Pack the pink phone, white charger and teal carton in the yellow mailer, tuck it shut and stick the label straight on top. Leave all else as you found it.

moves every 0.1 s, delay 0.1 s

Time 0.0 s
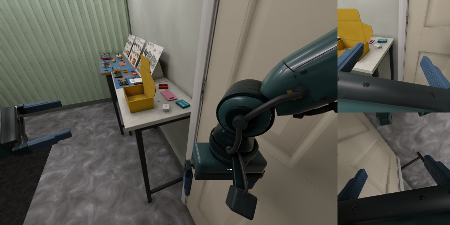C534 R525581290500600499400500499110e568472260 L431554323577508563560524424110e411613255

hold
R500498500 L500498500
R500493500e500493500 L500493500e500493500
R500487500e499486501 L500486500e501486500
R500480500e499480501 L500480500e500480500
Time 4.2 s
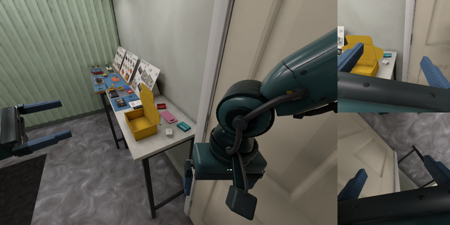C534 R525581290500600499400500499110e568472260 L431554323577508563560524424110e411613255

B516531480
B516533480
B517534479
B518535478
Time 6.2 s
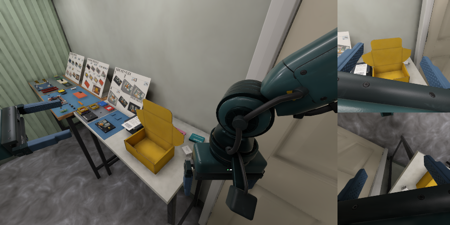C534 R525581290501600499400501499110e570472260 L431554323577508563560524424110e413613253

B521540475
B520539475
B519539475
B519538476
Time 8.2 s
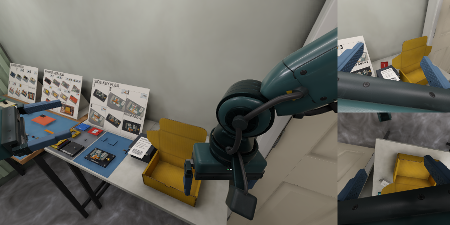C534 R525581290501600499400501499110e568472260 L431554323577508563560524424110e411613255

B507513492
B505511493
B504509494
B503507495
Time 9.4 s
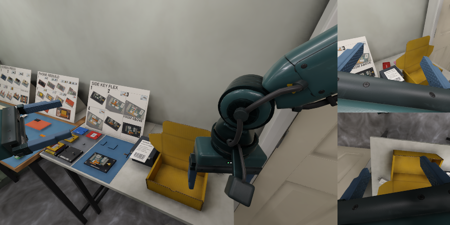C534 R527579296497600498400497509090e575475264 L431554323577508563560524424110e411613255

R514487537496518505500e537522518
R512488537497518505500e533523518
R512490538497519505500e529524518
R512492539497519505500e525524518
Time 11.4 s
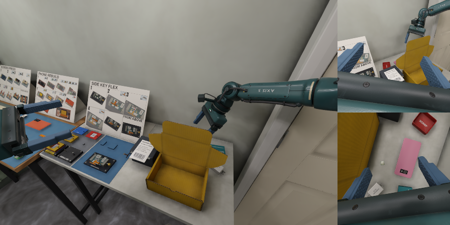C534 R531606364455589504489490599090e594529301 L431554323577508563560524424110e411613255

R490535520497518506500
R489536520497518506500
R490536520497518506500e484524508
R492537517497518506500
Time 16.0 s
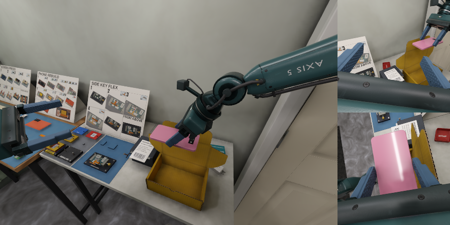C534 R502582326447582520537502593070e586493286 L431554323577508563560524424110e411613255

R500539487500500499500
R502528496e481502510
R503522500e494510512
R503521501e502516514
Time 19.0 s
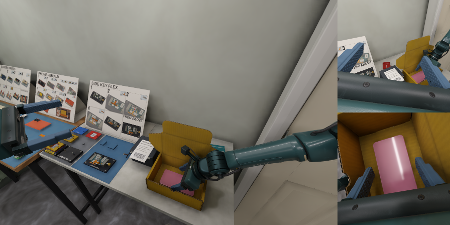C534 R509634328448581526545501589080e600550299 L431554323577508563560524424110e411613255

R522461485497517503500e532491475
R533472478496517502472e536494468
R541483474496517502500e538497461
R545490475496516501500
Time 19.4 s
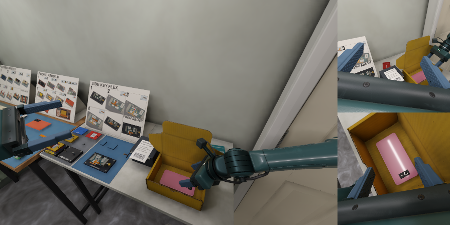C534 R521621320452581534566507575068e615547286 L431554323577508563560524424110e411613255

R549495479496511500500
R551499486496506499500
R552501499498503500500
R549502512501501501500
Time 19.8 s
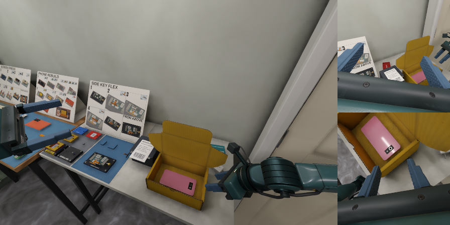C534 R542619315456582536574510567052e629546264 L431554323577508563560524424110e411613255

R545503525504500501500
R541504534507500501500
R535505541509500502500
R528508544510501503500
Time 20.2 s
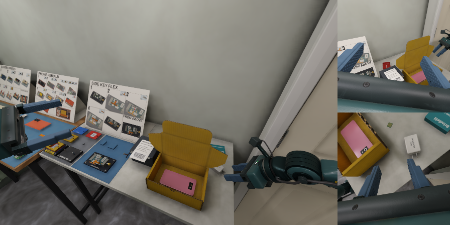C534 R559621328454578543574506567052e632546255 L431554323577508563560524424110e411613255

R512513544509501503500
R496518539508501502500
R481523525506500501500
R474525510504500501500
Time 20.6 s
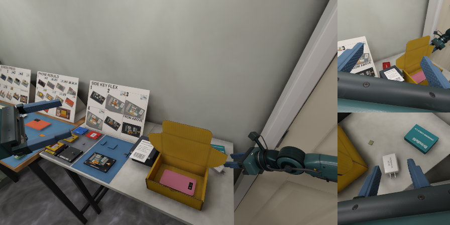C534 R559628343452571552574501567052e627549267 L431554323577508563560524424110e411613255

R481517502
R493507500
hold
hold
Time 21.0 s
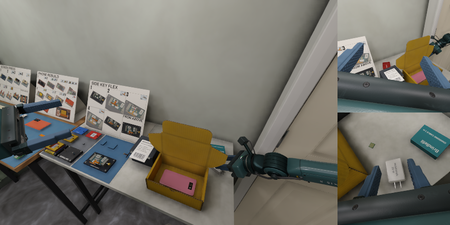C534 R555633344452570553574500567052e626554269 L431554323577508563560524424110e411613255

hold
hold
R499513499
R499525499500499500500
R499525499
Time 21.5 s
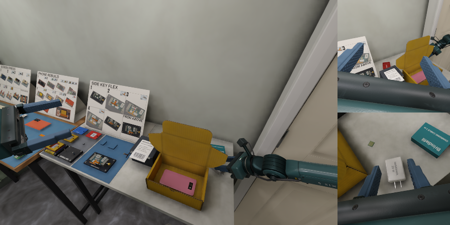C534 R554638344452570553574500567052e625557270 L431554323577508563560524424110e411613255

R500516500
R500508500
hold
hold
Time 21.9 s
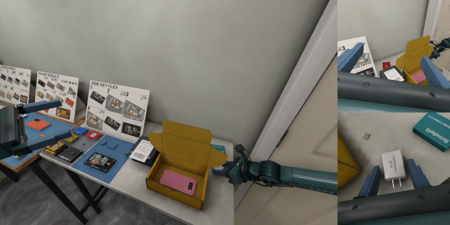C534 R554642344451570553574500568052e624560271 L431554323577508563560524424110e411613255

R500500500500500500473
hold
hold
hold
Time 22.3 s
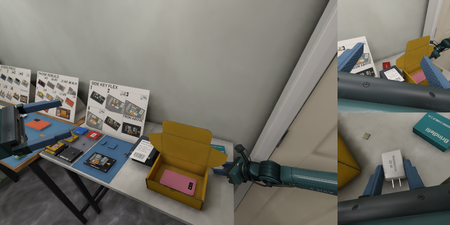C534 R554642344451570553574500568038e624560271 L431554323577508563560524424110e411613255

hold
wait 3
R501489493500496499500
R502479484500491498500e506465500
R504477467500488496500
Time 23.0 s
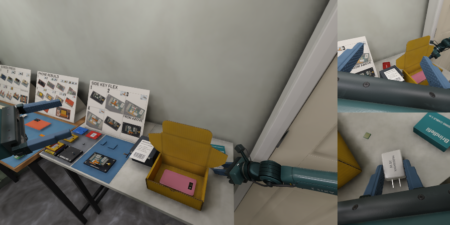C534 R555639342450570551571499570037e625554270 L431554323577508563560524424110e411612255

R505481453499487494500e513470477
R499482446497486492500e515485466
R489479447496486491500e512497464
R477476453496487491500e507503475
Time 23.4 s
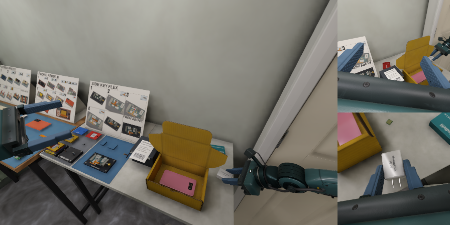C534 R555631323448576540556495582037e631547258 L431554323577508563560524424110e411613255

R468473463497489493500e502501493
R459472475498493495500e496501514
R453473486e490500532
R448477498499499502500e483499546
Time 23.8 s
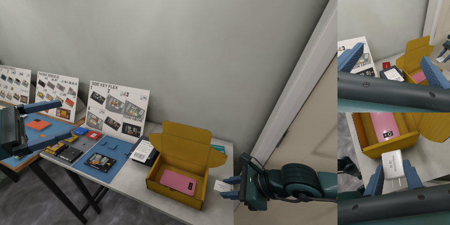C534 R541619309451582530545494589037e629547262 L431554323577508563560524424110e411613255

R446482508500497505500
R447490519501495508500
R449498527501495510500
R453505533501495510500e469508540
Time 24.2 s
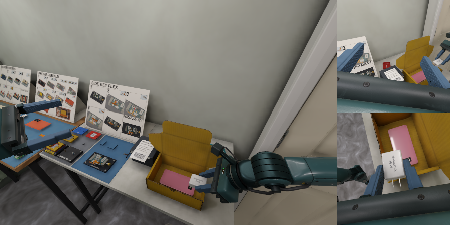C534 R519613314443578528541497591037e618549283 L431554323577508563560524424110e411613255

R457509537502495509500
R463515537502497507500
R470518533501498505500
R484512520
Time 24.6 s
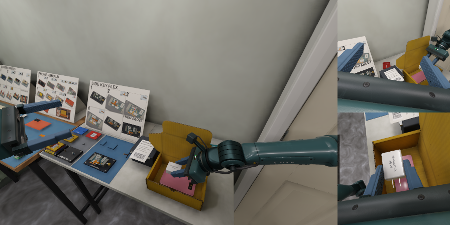C534 R501618328434570525536500593037e604553296 L431554323577508563560524424110e411613255

R496504508
hold
hold
hold
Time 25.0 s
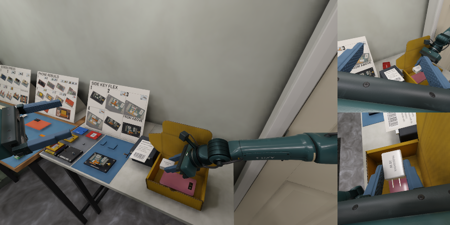C534 R499620332433569525535500594037e602554297 L431554323577508563560524424110e411613255

hold
R499519500
R498536500e492523501
R498542500e491524501
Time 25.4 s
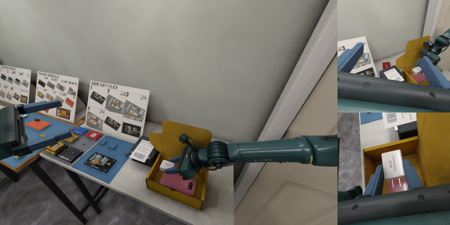C534 R498625331433570525535500594037e602556297 L431554323577508563560524424110e411613255

R500536500
R500527499
R500517500500500500510
R500508501
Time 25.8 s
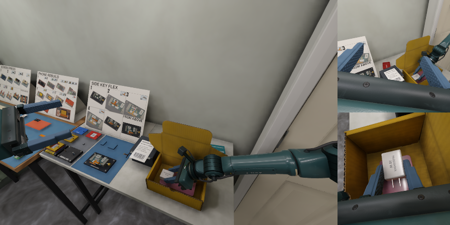C534 R498639331432569525535500594038e599565297 L431554323577508563560524424110e411613255

hold
hold
R500500499
hold
hold
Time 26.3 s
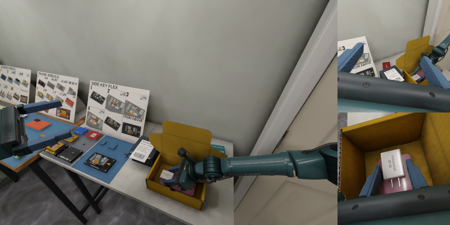C534 R498640331433569525535500594047e598567297 L431554323577508563560524424110e411613255

hold
R502487500499504499500
R504472499497509498500
R510460495495514497500e517493490
R516454488494517497540e519485490
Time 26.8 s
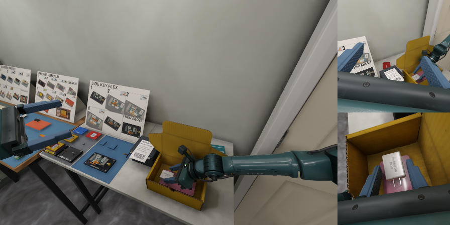C534 R499633331436572529543502590047e602565294 L431554323577508563560524424110e411613255

R523453483494518496540
R528456480494517495540
R532458480493517495539
R534460481493518495500
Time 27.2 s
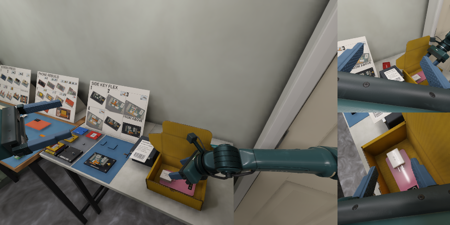C534 R510613324449578537565506576073e611557289 L431554323577508563560524424110e411613255

R538462485493518495500
R542464490493518495500e520472480
R547468498493518495500e520474476
R550474507494518495500e519480474
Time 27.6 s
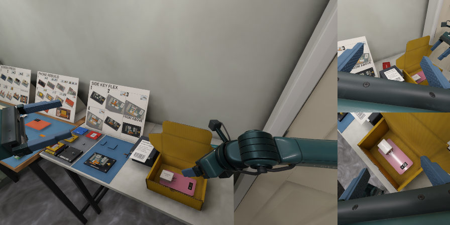C534 R526597319466585541583507555098e620547280 L431554323577508563560524424110e411613255

R551483518494518495500
R551491527494518496500
R547500535495518496500
R541508540496519496500
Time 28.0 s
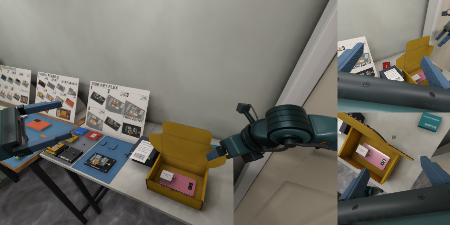C534 R548591327482590541595505531098e625544272 L431555323577508563560524424110e411613255

R533517544497519497500
R525524545497519498500
R517531546497519498500e483506527
R511535545497518498500
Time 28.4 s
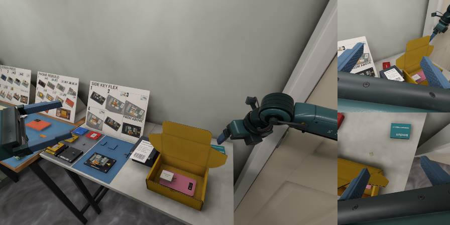C534 R561599346497592539600501504098e620546280 L431554323577508563560524424110e411613255

R505537543498516498500
R501541540499513499500
R499544538501508500500
R497546535
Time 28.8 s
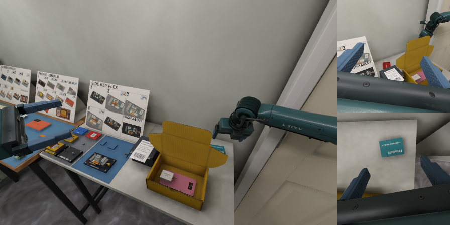C534 R563615363507593535598499482098e609553292 L431554323577508563560524424110e411613255

R497548524
R497547513501500501500
R498530505
R499511502
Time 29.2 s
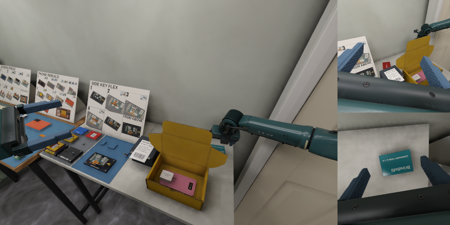C534 R562634372507593536598500481098e602561296 L431554323577508563560524424110e411613255

hold
hold
R501514501
R503526502501501500500e494508502
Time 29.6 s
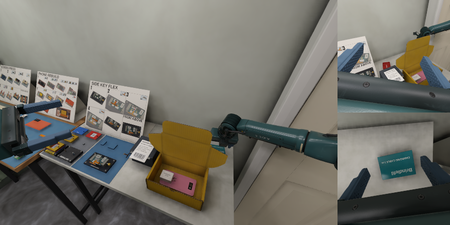C534 R562635372507593536598500481098e602562296 L431554323577508563560524424110e411613255

R503526502
R501516501
R500508500
hold
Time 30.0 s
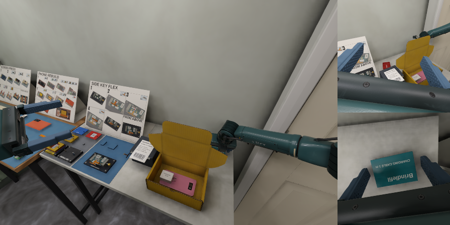C534 R563644373507593537598500480098e600565296 L431554323577508563560524424110e411613255

hold
R500501500499500500466
hold
hold
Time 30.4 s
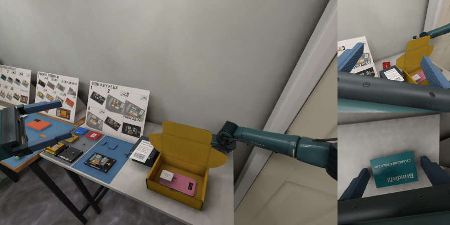C534 R563645373508593537598500480098e600565296 L431554323577508563560524424110e411613255

hold
hold
hold
hold
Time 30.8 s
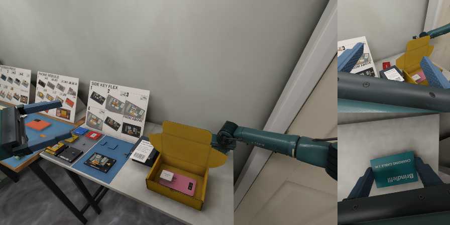C534 R563645373508593536598500480076e600565297 L431554323577508563560524424110e411613255

hold
R500488499500495500500
R501475496500490500500
R507468484499487501500
R512471469498484501500
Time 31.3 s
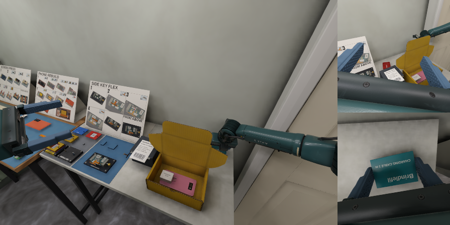C534 R563638371504593537599500489076e606560293 L431554323577508563560524424110e411613255

R515478457497482502500
R514484451496482502500
R510488448496482503500
R505489447496481503500
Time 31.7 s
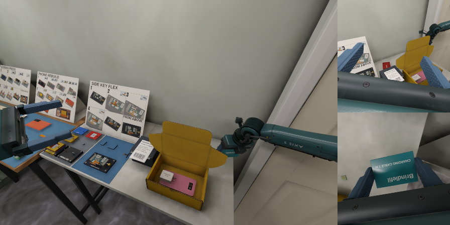C534 R569629353492594532599503515076e621555278 L431554323577508563560524424110e411613255

R500489446497481503500
R495488446497481503500
R488487447498482502500
R482487448499482502500
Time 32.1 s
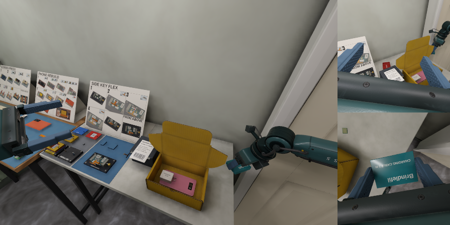C534 R568624331480595525591509540076e629551262 L431554323577508563560524424110e411613255

R475489453501481501500
R467490461502481501500e503494494
R458493475503481500500e495500515
R451495490504482500500e489505532
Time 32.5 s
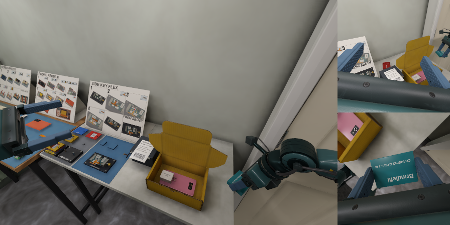C534 R556619313472594521577509564076e630550260 L431554323577508563560524424110e411613255

R449500503504482499500
R450501513504482499500
R451503520504482499500
R453505523504482500500
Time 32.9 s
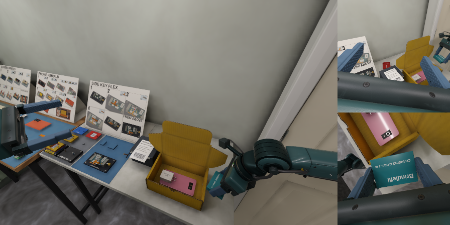C534 R535618315468593518557503582076e619554280 L431554323577508563560524424110e411613255

R457508522503483500500e466506539
R463510520502485500500
R478507513501490500500
hold
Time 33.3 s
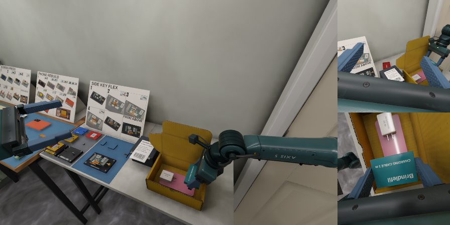C534 R518622323465593513536500593076e607556293 L431554323577508563560524424110e411613255

hold
R501500500
R500503500
R500518500
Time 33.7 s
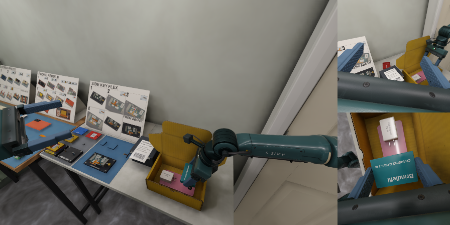C534 R518623324465593513535500594076e607557293 L431554323577508563560524424110e411613255

R501533500
R501538501
R500534501
R500526500
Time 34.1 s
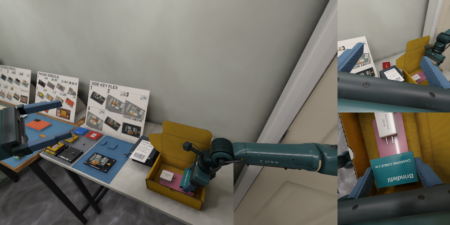C534 R518636324465593513535500594076e605564293 L431554323577508563560524424110e411613255

R500517500501500500511
R500508500
hold
hold
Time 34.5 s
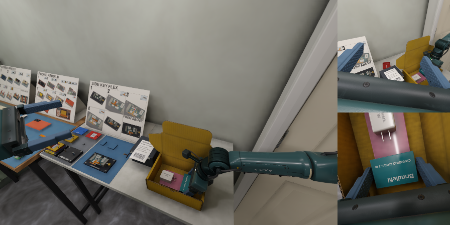C534 R518642324465593513535500594087e604566293 L431554323577508563560524424110e411613255

hold
hold
R500487501502500504500e507492497
R499473501504501509500
R501462498506502513500
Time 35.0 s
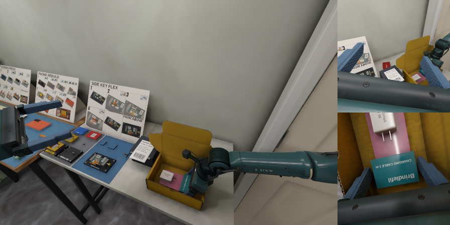C534 R518638324461591515535499594087e607564291 L431554323577508563560524424110e411613255

R504459494508502515460
R514464487508501516460
R524474480507500516460
R531483480506498516463
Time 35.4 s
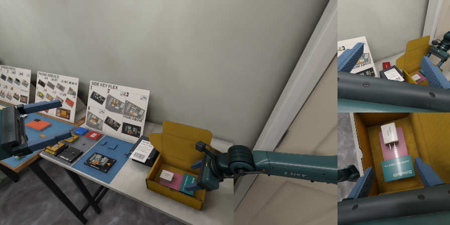C534 R521623320443578525537498593069e622559275 L431554323577508563560524424110e411613255

R533487484505497516500
R531489490504498514500
R528491496503499512500
R525492499503499510500
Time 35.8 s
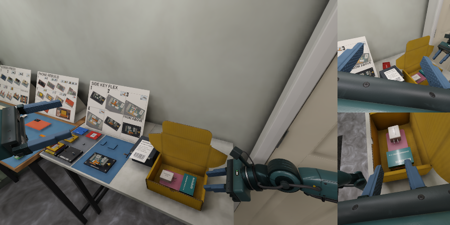C534 R535617314427562528536499593036e631554256 L431554323577508563560524424110e411613255

R520493501503499508500
R509496500
hold
hold
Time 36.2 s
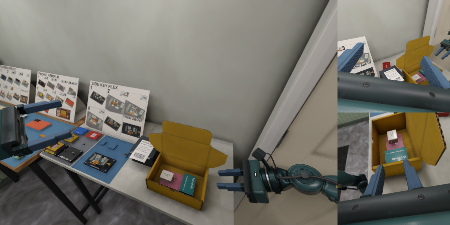C534 R541615314422555529535500594036e632553250 L431554323577508563560524424110e411613255

hold
R500500500
B500501499
B499504493
B496510483
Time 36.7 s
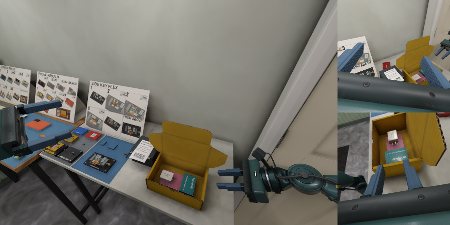C534 R541615314421555529535500594036e632553250 L431554323577508563560524424110e411613255

B494518470
B492525459
B490530450
B489533445
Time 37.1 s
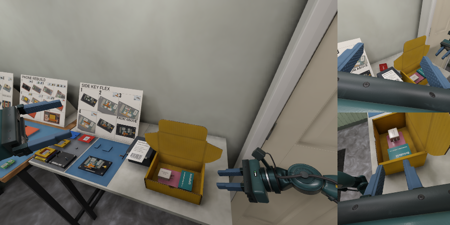C534 R541615314421555529535500594036e632553250 L431554323577508563560524424110e411613255

B489534443
B490533444
B491531448
B492527454
